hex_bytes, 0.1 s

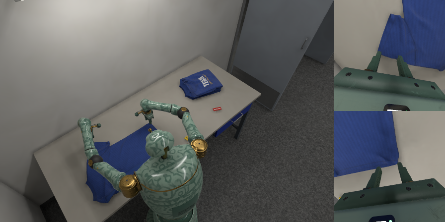R -188 1452 1083, 1 100 -1, -62 1 79, 45. L -607 1434 899, 0 100 -1, 20 -1 -98, 45. Base. Camera 2342, -2 77 63, 100 3 0

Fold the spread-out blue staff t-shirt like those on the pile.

80283C8AE8008008009727E57AE8E27FF80087297C800800800
